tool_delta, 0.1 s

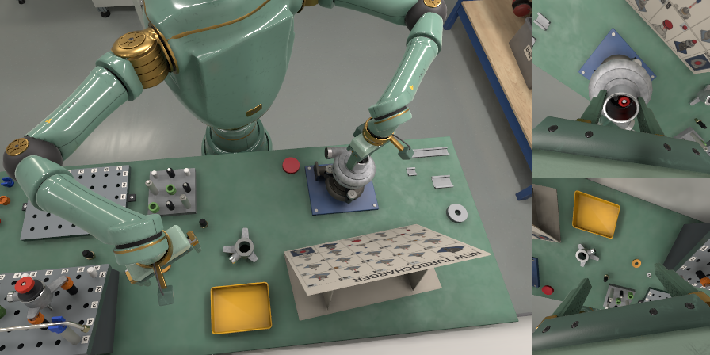R -190 729 136, 0 100 0, -82 0 -58, 110. L 261 824 433, -8 100 -4, -81 -9 -59, 50. Base. Camera 1014, 1 91 42, 100 -1 0

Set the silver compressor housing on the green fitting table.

R499500500500500500500 L500507493510501500488 B500500500
